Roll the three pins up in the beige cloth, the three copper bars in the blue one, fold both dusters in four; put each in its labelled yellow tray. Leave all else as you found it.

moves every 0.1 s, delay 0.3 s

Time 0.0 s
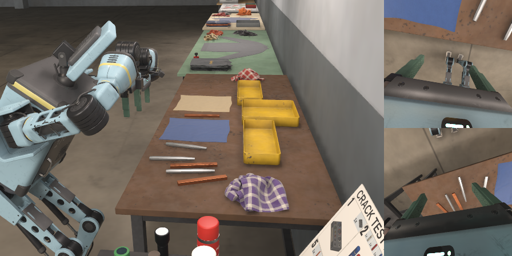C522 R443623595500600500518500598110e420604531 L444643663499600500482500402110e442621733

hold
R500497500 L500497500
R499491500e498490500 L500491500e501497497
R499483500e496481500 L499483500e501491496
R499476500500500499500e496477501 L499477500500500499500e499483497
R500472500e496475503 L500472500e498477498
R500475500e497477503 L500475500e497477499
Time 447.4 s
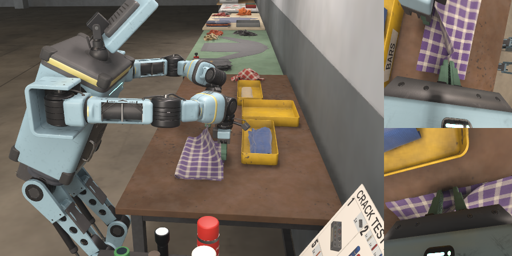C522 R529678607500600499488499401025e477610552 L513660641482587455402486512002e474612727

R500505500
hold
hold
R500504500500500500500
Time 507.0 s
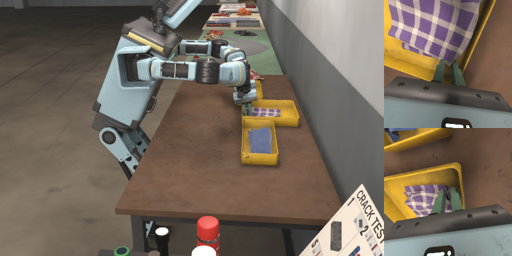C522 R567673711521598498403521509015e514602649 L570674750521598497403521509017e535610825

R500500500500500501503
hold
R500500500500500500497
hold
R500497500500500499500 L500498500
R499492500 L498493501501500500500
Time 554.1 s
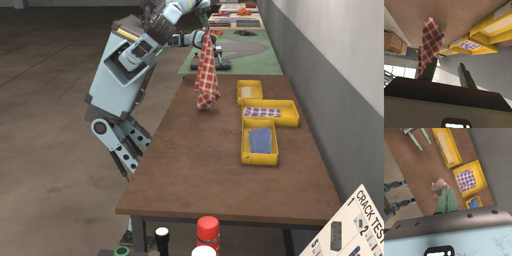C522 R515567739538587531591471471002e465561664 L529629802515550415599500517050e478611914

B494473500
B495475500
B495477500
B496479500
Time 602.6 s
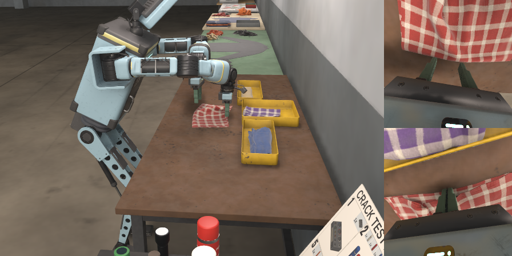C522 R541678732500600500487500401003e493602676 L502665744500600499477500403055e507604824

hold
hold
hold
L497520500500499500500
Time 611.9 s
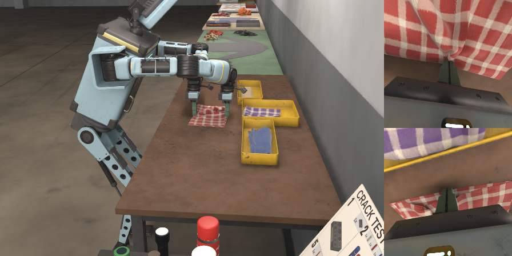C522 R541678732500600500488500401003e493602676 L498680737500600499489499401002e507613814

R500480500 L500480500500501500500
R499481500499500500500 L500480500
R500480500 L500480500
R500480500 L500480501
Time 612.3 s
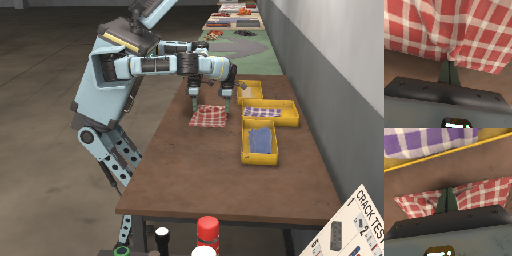C522 R541673732500600500488500401003e492599675 L499675737500600500488500401002e507610814

R500484500 L500484500
R499489500 L500489500e500490499
R500495500 L500495500
R500498500
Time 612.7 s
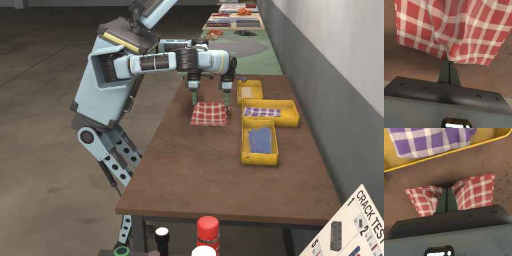C522 R541664732500600499488500401003e492594675 L499665737500600500488500401002e507606814

L500500500
hold
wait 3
R500500500 L500500500
R500496500 L500496500
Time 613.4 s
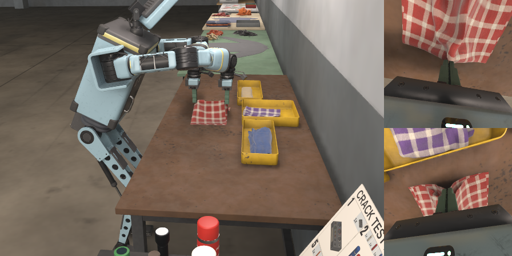C522 R541662731500600499488499401003e492593674 L499663737500600500488500401002e507603814

R500492501 L501492500
R500486501 L501486500
R500483500 L500483500
R500481500 L500481500
R500481500501500500500 L501481500
R500481500 L501481500
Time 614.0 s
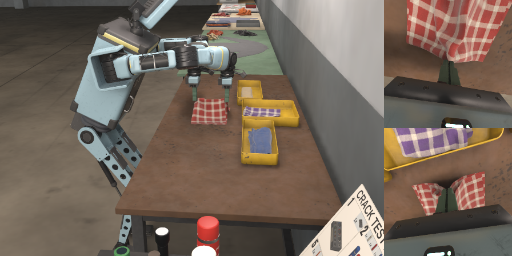C522 R541658732500600499488499401003e491591674 L499659737500600500488500401002e507602815

R500481500 L500481499
R500480501 L500481500
R499482501 L500482500
R499485501 L501485500
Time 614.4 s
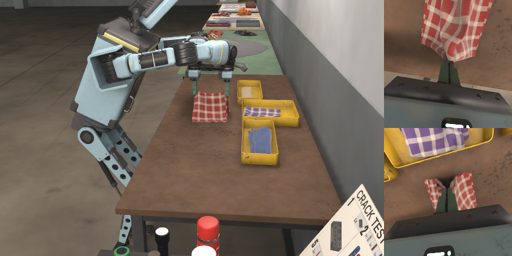C522 R540650732500600500488500401003e490587674 L499651737500600500488500401002e507597815

R500489500 L501489500
hold
R500499500 L500498500
hold
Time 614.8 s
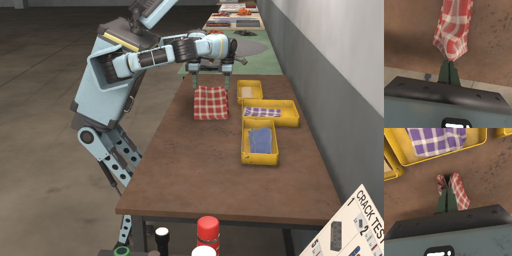C522 R540642732500600500488500401003e490583674 L499643737500600500488500401002e507594814

hold
hold
hold
hold
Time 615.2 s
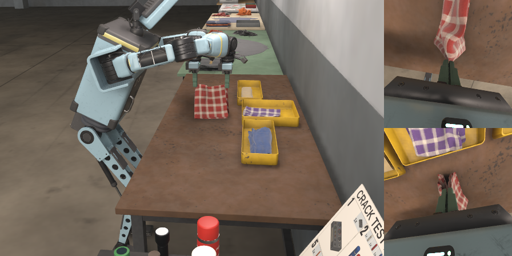C522 R540641732500600500488500401003e489583674 L500642737500600500488500401002e507593814

hold
R500494499500502500500 L500495501500502500500
R500488497500504500500 L500489502500504500500
R499485495500507500500 L500486505500507500500
R497488493500510500500 L500488508500510500500e498491507
R497491492500512500500 L501491509500512500500e499495510
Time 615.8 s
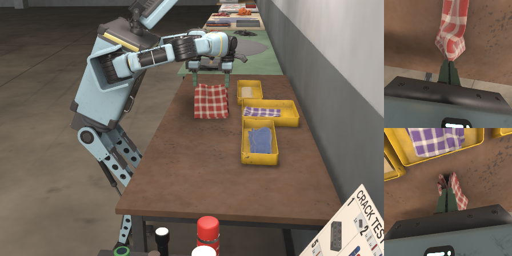C522 R540639732500600500486500401003e489583674 L500640737500600500486500401002e507593814

R497494492500513500500e497492495 L502495509500513500500e500500509
R496498491499513501500 L503498509500513500500e500501509
R497494492500513500500 L504494509500513499500e499497510
R495497492500513500500 L503496509501513500500
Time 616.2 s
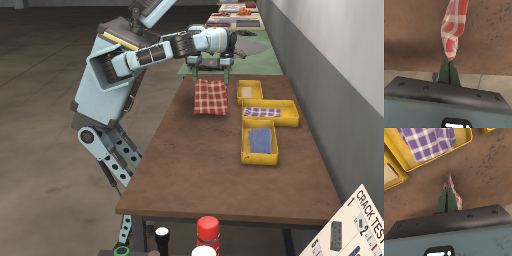C522 R539635729500600500471500404003e488579672 L500636741500600500471500404002e506589817

R495497492500513500500 L504497509501513500500
R495497492500513500500 L504497508500513500500
R495498492500514500500 L504498508500513500500
R494498493500513500500 L505499508500513500500
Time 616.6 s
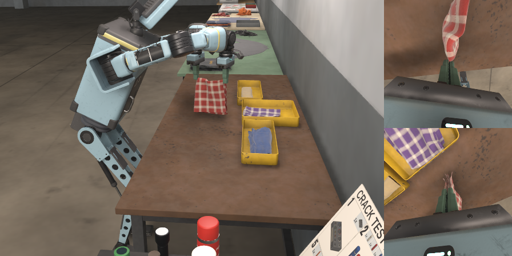C522 R537633725500600500453500412003e486577668 L501634745500600500452500412002e506590821

R493499494500513501500 L506500508500513500500
R493500494500513501500 L506500508500514500500
R493500494500513500500 L506500507500514500500
R492499494500513500500 L506500506500513500500
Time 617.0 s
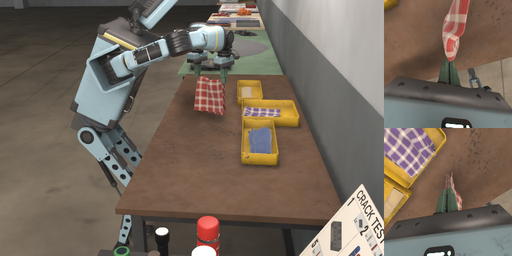C522 R535632722500600500436500423003e484575665 L503633748500600500436500423002e506591824

R492499494500514500500 L507500506500513500500
R492500495500514500500 L507500507500513500500
R492501496500513500500 L507500506501513500500
R492500496500513500500 L508500505501513500500
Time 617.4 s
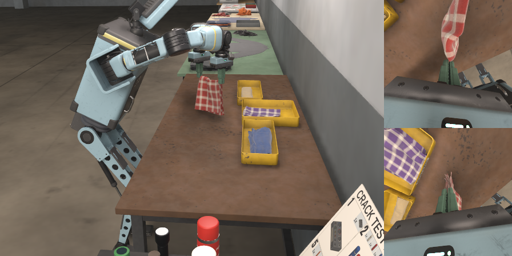C522 R532632719500600500422500437003e482573661 L506633751500600500422500438002e505593827

R491500496500513500500 L508500505500513500500
R491500496500513501500 L508500505500513500500
R491500497500513501500 L508500504500513500500
R491499498500513500500 L508500503500513500500e499499504
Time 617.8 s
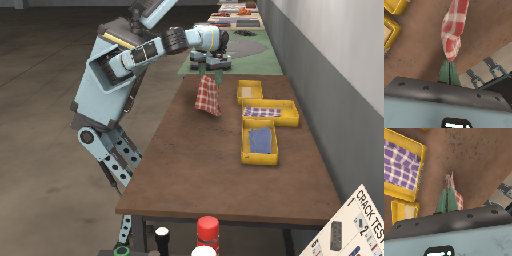C522 R528632717501600500411501454003e480571658 L509633753500600500411500454002e505594829

R490499498500513500500 L508500503500513500500
R490500498500513500500 L509499503500513499500
R490501498500513500500 L509500503500513500500e499495502
R491500499500513500500e495492500 L509500502500513500500e497490503
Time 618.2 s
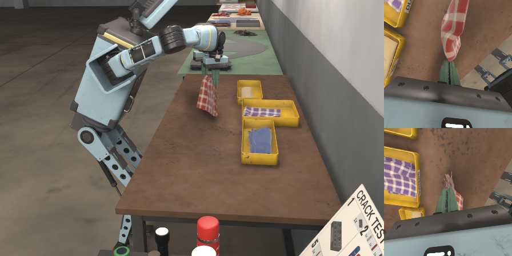C522 R524632716500600500404500473003e478569656 L513633755500600500404500473002e505595831

R490499500500513500500 L508500501500513500500e499493500
R490499501500513500500 L509499501500514499500e500499499
R491500500500513501500 L508500500500513500500e500500500
R492500500500511501500 L507500500500510500500e500499499
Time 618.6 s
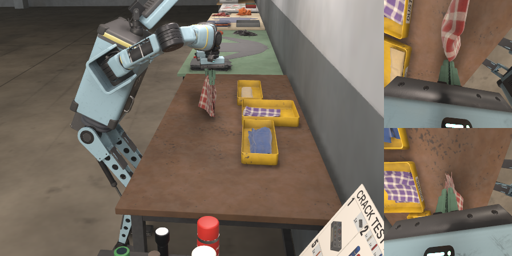C522 R520632716500600500400500492003e476567654 L517633756500600500400500493002e505593832

R494500500500508500500 L505500500500507500500
R497500501 L502500500500504500500
hold
L500500500
